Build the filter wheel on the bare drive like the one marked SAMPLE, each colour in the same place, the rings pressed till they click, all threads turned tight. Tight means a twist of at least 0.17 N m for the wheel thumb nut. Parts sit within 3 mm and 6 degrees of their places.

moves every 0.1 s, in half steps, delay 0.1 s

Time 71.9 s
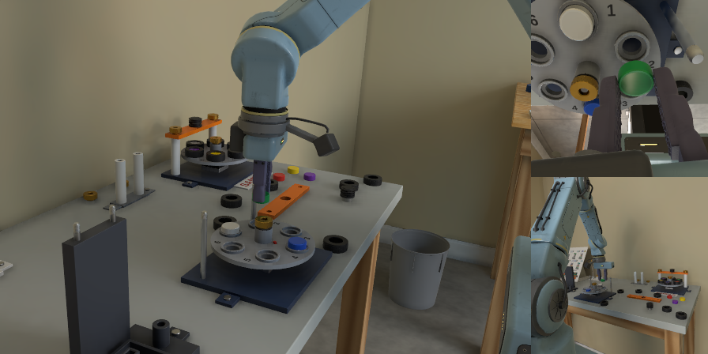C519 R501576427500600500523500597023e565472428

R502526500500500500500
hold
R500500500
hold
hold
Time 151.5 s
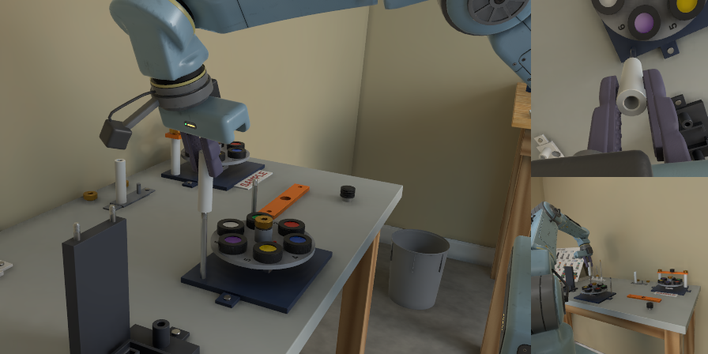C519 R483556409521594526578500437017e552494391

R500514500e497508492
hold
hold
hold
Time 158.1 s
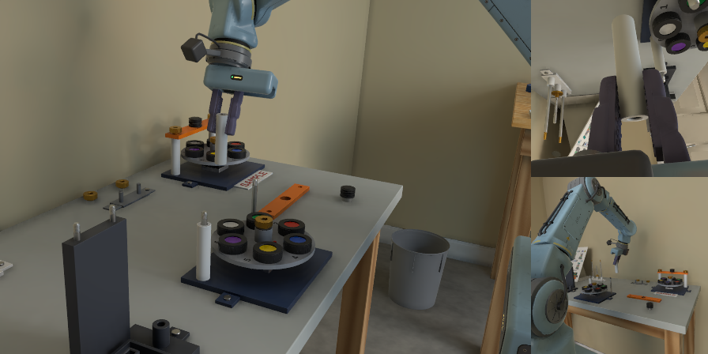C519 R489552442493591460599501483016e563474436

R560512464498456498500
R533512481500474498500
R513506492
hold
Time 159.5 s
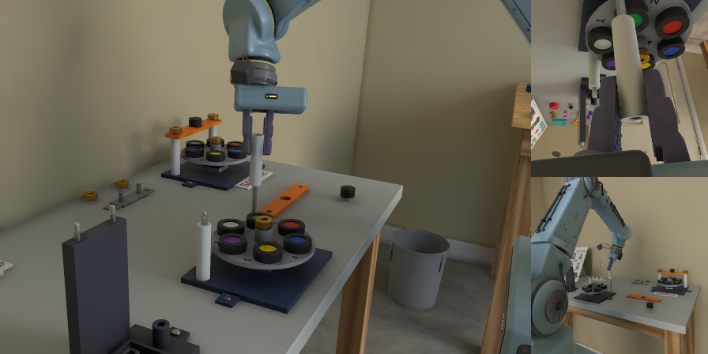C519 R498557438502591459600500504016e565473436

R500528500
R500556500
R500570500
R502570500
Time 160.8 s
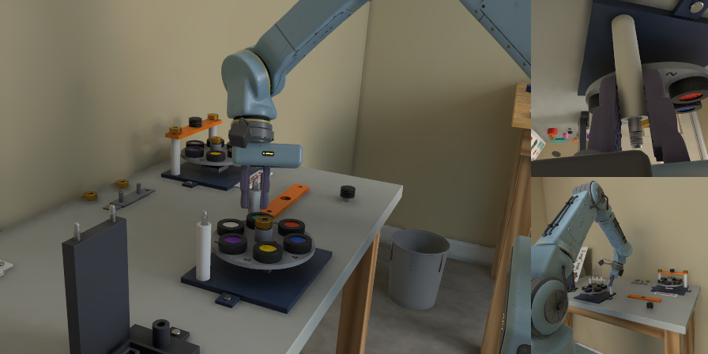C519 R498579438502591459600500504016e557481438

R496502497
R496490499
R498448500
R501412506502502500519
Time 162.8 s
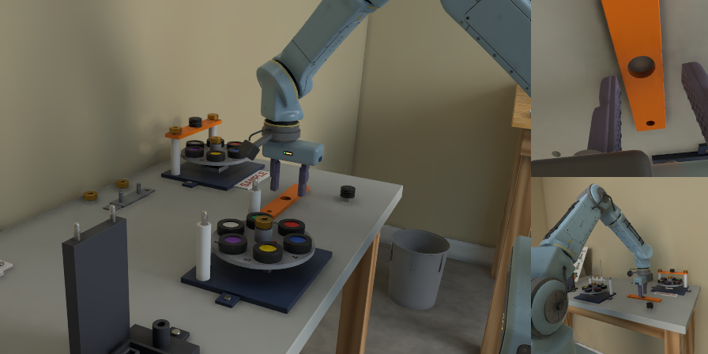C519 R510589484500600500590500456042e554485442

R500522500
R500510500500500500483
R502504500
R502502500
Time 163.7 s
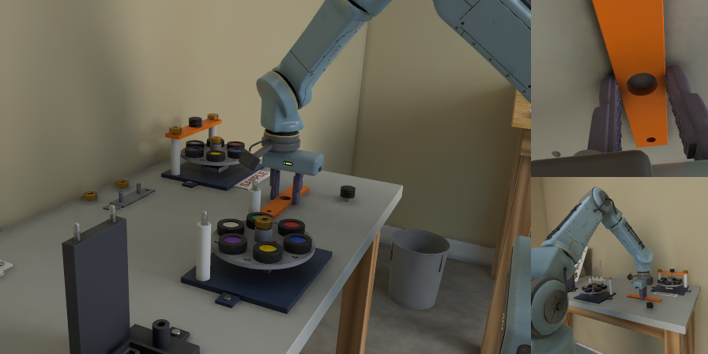C519 R510593484500600500590500457031e553486443

hold
hold
R500482498
R500460498
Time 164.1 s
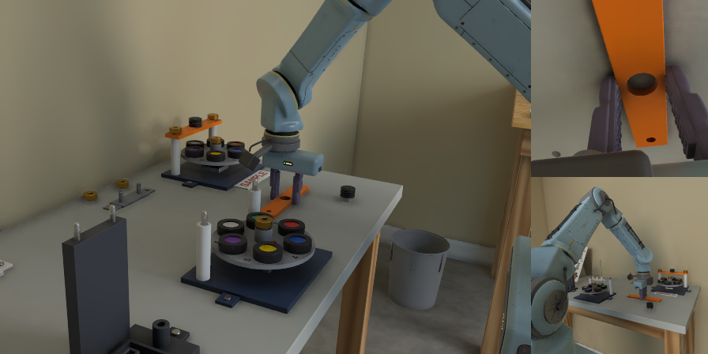C519 R510590484500600500590500457031e553486442

R497436492
R493420481
R482412457
R473414435
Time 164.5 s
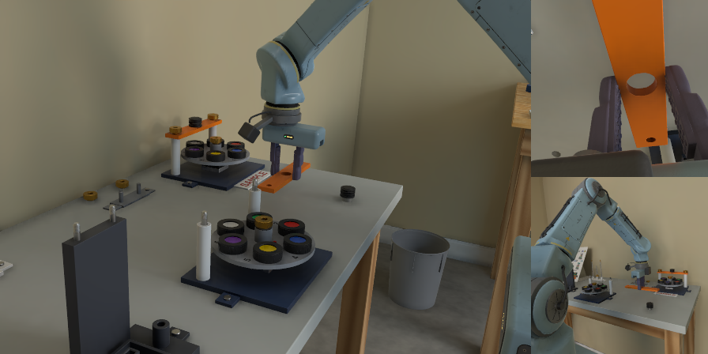C519 R508572477500600500590500457031e560478436

R466434416
R464452404
R459468395
R459480393
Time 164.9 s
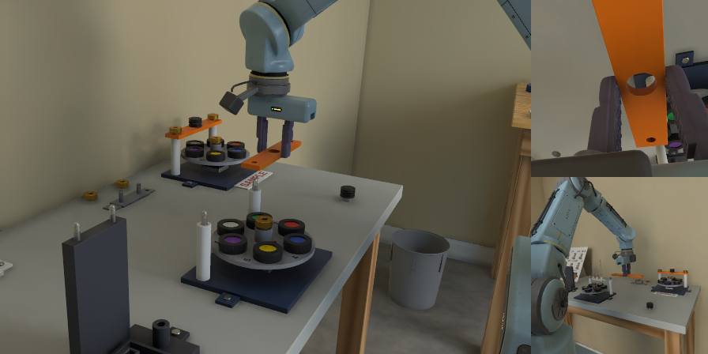C519 R501563458500600500590500457031e563474424

R457490393
R457498391
R460506399
R465514410
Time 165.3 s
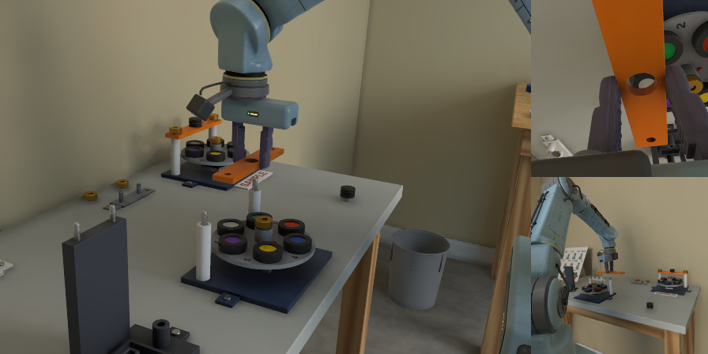C519 R492562435501600500590499457031e562476412

R474518431500500502500
R482520455
R493512479
hold
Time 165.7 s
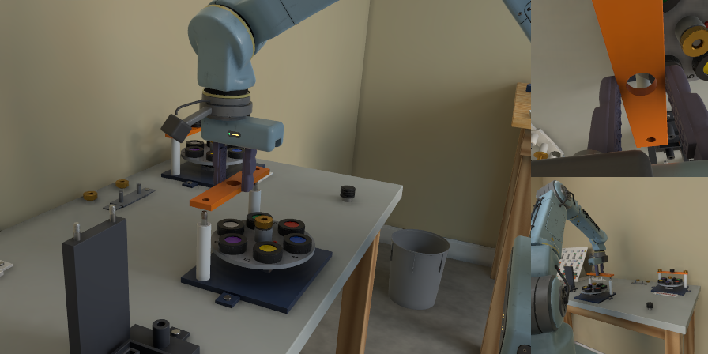C519 R488566424500600500590500457031e559480407

R500500500
hold
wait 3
R500502500
R502508500
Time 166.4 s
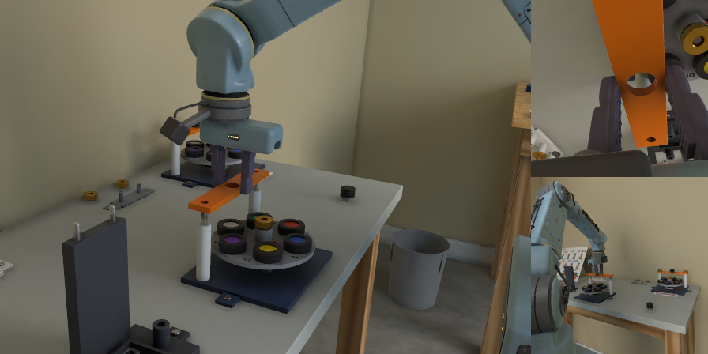C519 R488566424500600500590500457031e559480407

R502516500
R500512500
R500506500
hold
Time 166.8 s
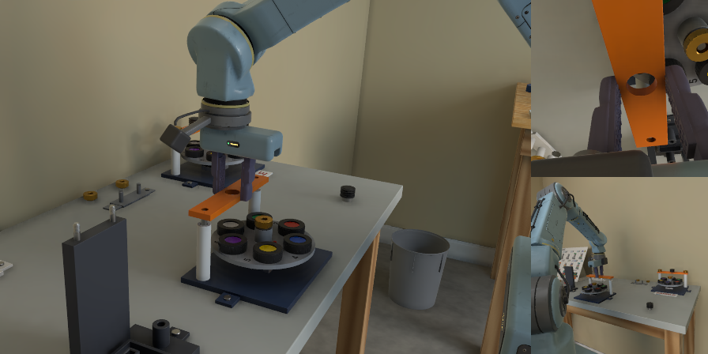C519 R488569424500600500590500457031e559480407

hold
R500508500
R500516500
R500516500
R502512500
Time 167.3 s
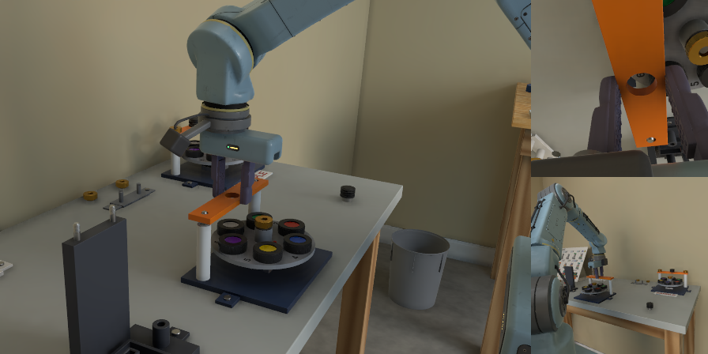C519 R488571424500600500590500457031e558481406

hold
R500504500
hold
hold
R500502500500500500510
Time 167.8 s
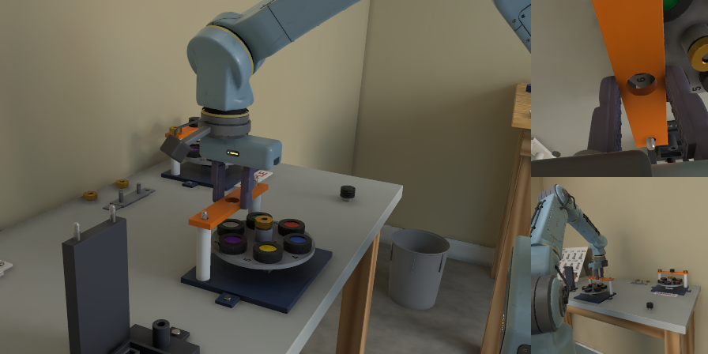C519 R488572424500600500590500457031e557482407

R498502500500500500506
hold
R498496502
R500480502
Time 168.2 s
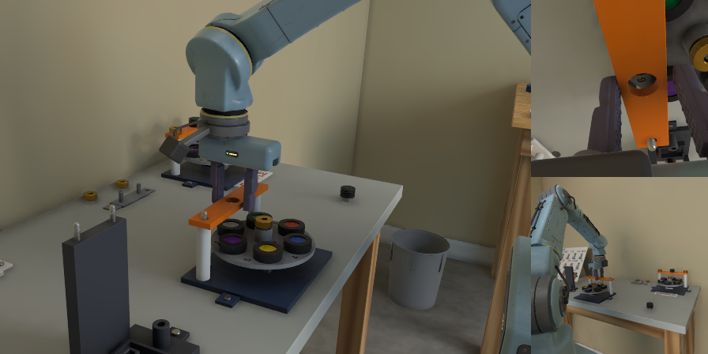C519 R488572424500600500590500457037e557482407

R497466506502496500496
R478468529507480497500
R457480558511462496500
R442496580517448494500
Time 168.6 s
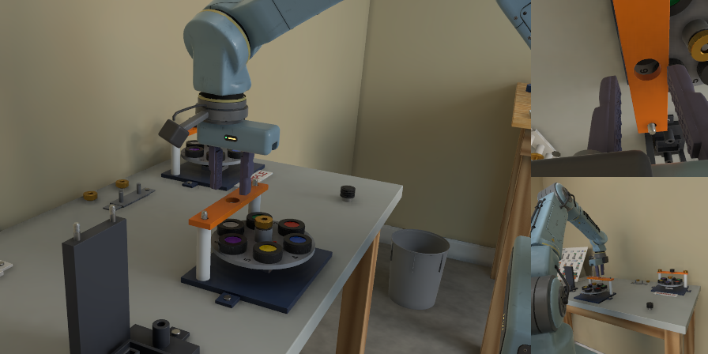C519 R483566431501600505596500471033e555483410

R435504587519440497500
R430512591520438499500
R428514595520436501500
R428516591520438503500
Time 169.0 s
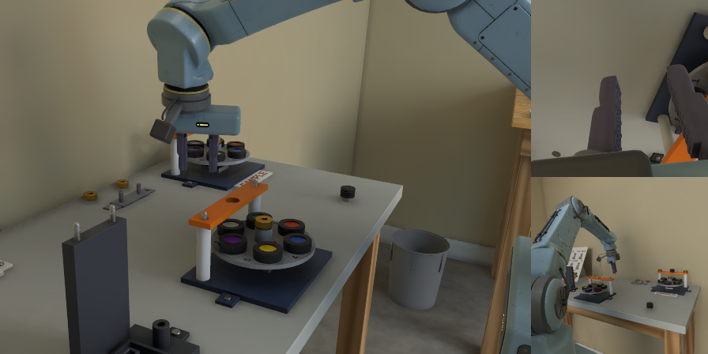C519 R470567448498598517599500512033e545495421

R428520591519438507500
R428524591519436509500
R429526587519438511500
R427532584516440513500
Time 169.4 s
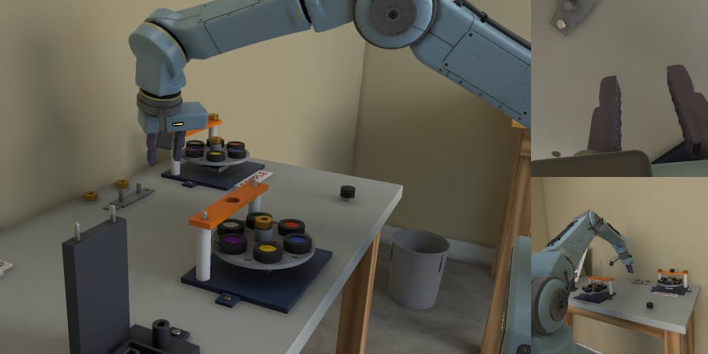C519 R452572470480594527579499561033e538507435

R427536582514440514500
R437540574510446516500
R447544561508456513500
R462544541504470511500
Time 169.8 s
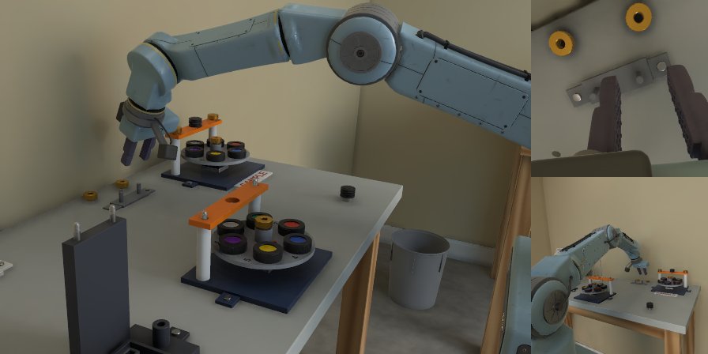C519 R439580485463590523552499585033e535524451

R476540523501482506500
R491520507501492504500
hold
R498500498
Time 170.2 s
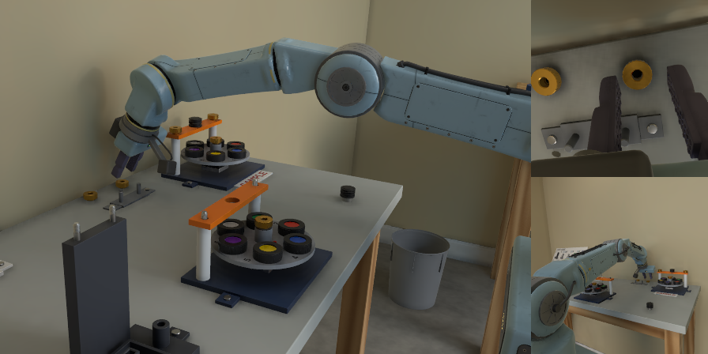C519 R435586489456588520541500591033e534530454

hold
R500502500
hold
hold
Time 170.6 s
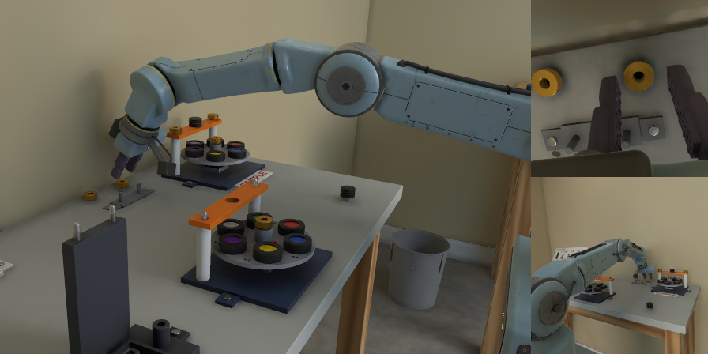C519 R435586489456588520541500591033e534530454

R500518500
R500532500
R498528500
R498512500500500500484
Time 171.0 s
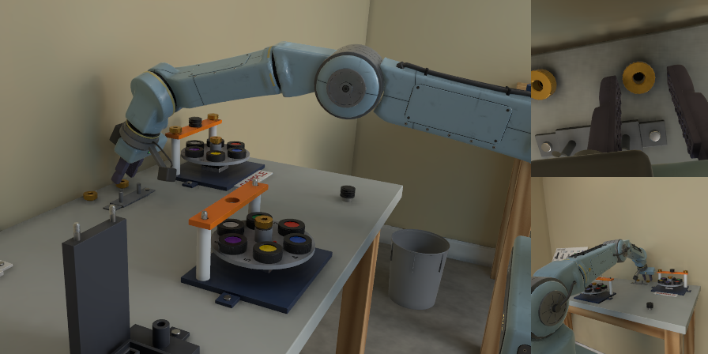C519 R435591489456588520541500591033e533533454

R502504500
hold
hold
R500500502
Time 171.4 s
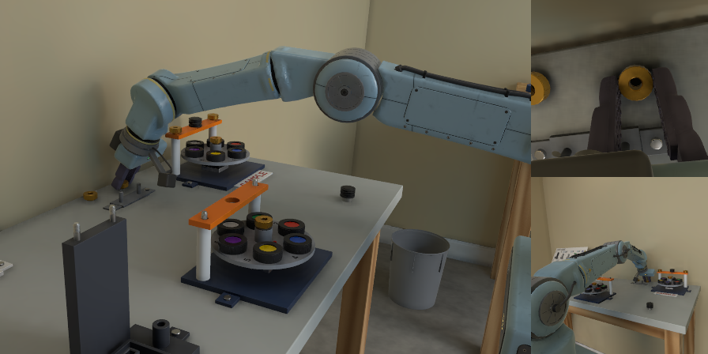C519 R435592489456588520541500591023e533533455

hold
R500500500500500500490
R500496500
R500482500
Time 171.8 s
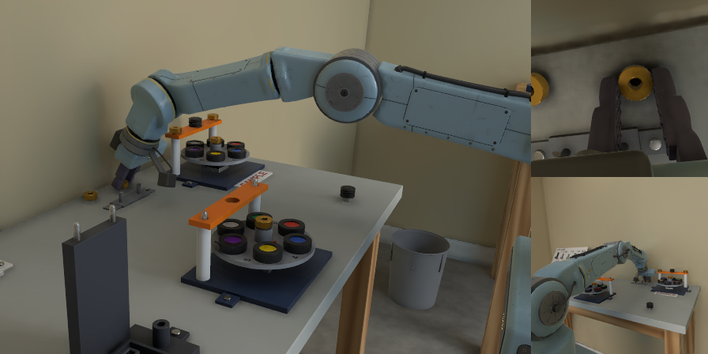C519 R435591490456588520541500591022e533533455

R503464496500498500500
R511442479500484500500
R522428459500468500500
R535432438500452500500
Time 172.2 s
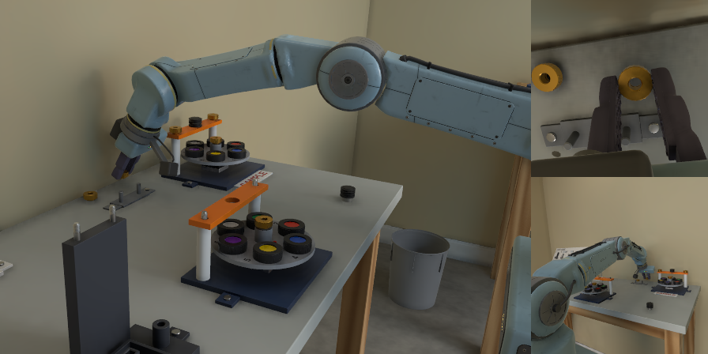C519 R437580485454588515530500595022e537519454

R542450421498440498500
R548460410498430498500
R555464399500420500500
R563468388500412500500
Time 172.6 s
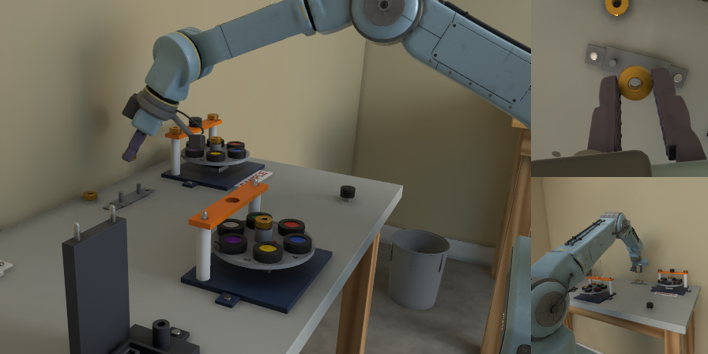C519 R448570466453588490478499598022e548499459

R568474383500406498500
R570480383498406498500
R569484385498408498500
R571486385498408498500
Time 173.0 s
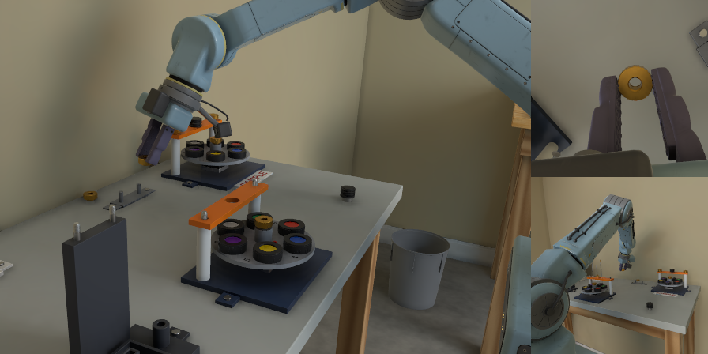C519 R464565440471588462420499560022e556493464

R571490385498406498500
R571494389498408498500
R568500397500414498500
R560504410500424498500
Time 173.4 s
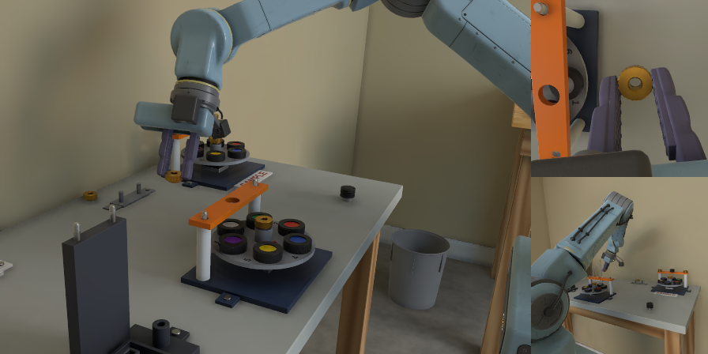C519 R478563419498588452400500503022e554493461

R544510434498444498500
R526512459498466498500
R511506483500484500500
R503502496500496500500
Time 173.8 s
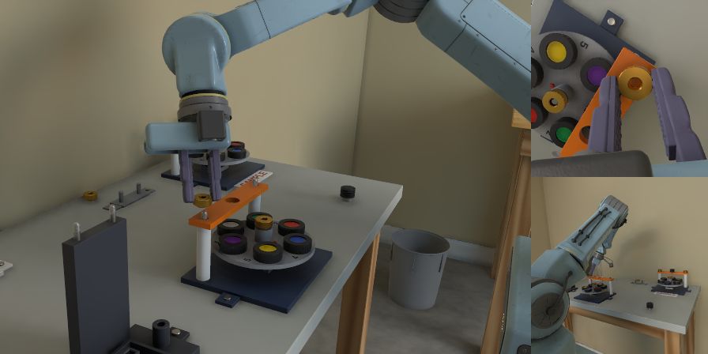C519 R487564406516588455406500466022e551495458

hold
hold
hold
R500504502
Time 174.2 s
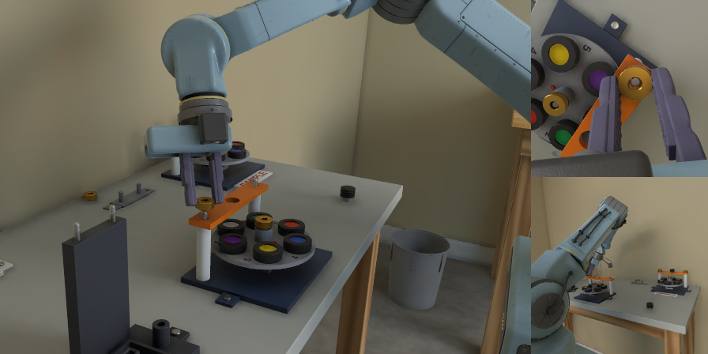C519 R487565406516588455406500466022e551495458

R500508500
R500512500
R500512500
R500510500
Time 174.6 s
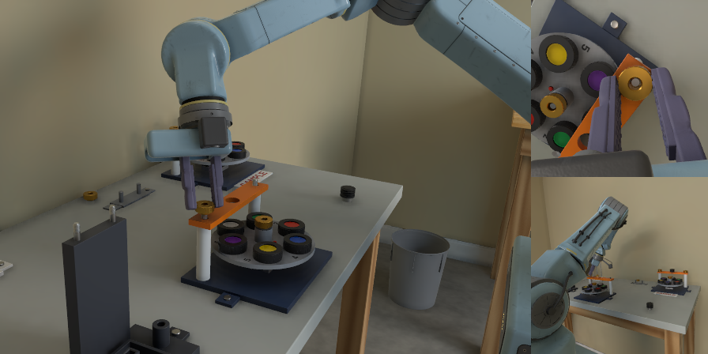C519 R487566407516588455406500467022e551495458

hold
hold
R499502496500532500500
R499502494500564500500
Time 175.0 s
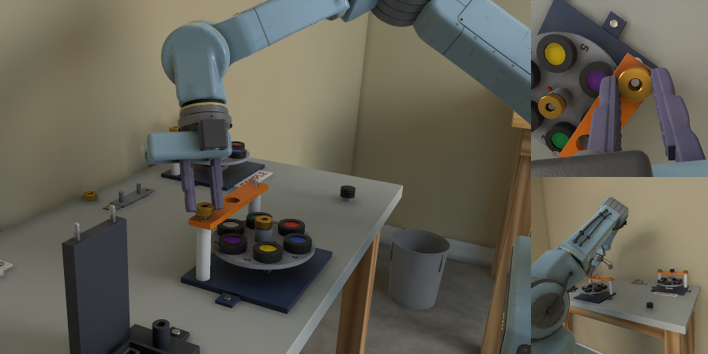C519 R487567406508588453401500483022e552494459

R497502493500576500500
R497502493500578500500
R495502493500576500500
R495502495500570500500
